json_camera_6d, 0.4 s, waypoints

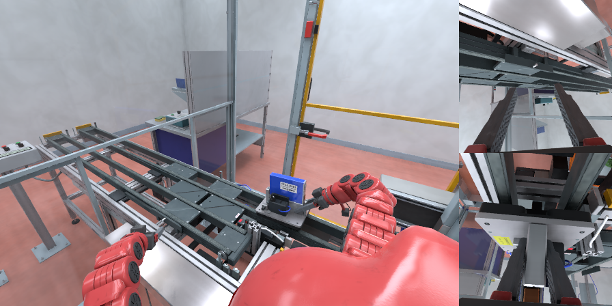R 292 231 849, -55 48 68, -57 38 -73, 25. L -261 259 671, -10 12 99, -99 6 -11, 56. Head -55 27. Camera 705, 0 -89 -46
{"right": {"position": [0.292, 0.231, 0.849], "rotation": [0.608, 0.791, -0.073, -0.575, 0.375, -0.727], "gripper": 0.025}, "left": {"position": [-0.261, 0.259, 0.671], "rotation": [0.070, 0.991, -0.118, -0.992, 0.057, -0.110], "gripper": 0.056}, "head": [-0.961, 0.471]}

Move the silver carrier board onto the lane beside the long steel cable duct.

{"right": {"position": [0.162, 0.203, 0.906], "rotation": [0.532, 0.841, -0.093, -0.663, 0.346, -0.664], "gripper": 0.000}, "left": {"position": [-0.261, 0.259, 0.670], "rotation": [0.070, 0.991, -0.117, -0.992, 0.058, -0.110], "gripper": 0.056}, "head": [-0.959, 0.474]}
